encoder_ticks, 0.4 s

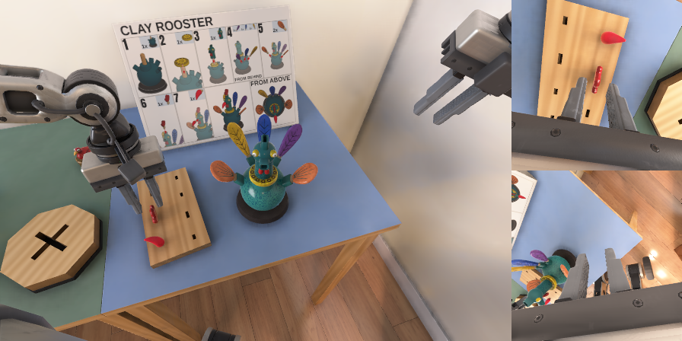R joints 117 47 -112 100 -69 69 -123, 482 -170 234, 16 26 -95, -13 -95 -28, 23. L joints 104 71 -123 123 -86 71 86, 317 273 68, -14 -11 -98, -60 80 0, 27. Torso joints 359. Base. Head 13 50. Camera 115 18 468, 62 15 -77, 23 -97 0
3384,2585,777,3187,1261,2828,649,23,3235,2851,644,3447,1064,2857,3023,27,359,0,0,2048,2200,2618

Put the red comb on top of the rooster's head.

3384,2585,777,3188,1260,2828,649,23,3189,2837,630,3440,1025,2811,3035,27,360,0,0,2048,2199,2618
